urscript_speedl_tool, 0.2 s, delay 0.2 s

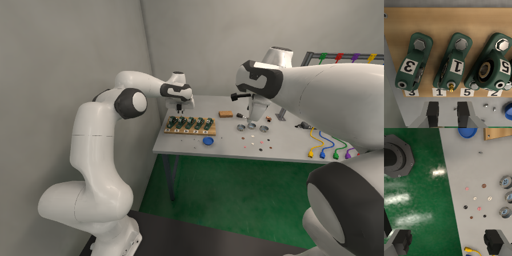R 270 388 577, -10 99 11, 26 -8 96, 80. L -84 594 906, 0 100 -1, 100 0 -8, 20. Camera 725, 0 64 77, 100 0 0

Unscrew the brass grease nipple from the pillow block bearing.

speedl(in_tool([0.000, 0.000, 0.000, 0.00, 0.00, 0.00]), a=5) # right
rq_move(0) # right
speedl(in_tool([-0.003, 0.002, 0.042, 0.00, 0.00, 0.00]), a=5) # left
rq_move(192) # left
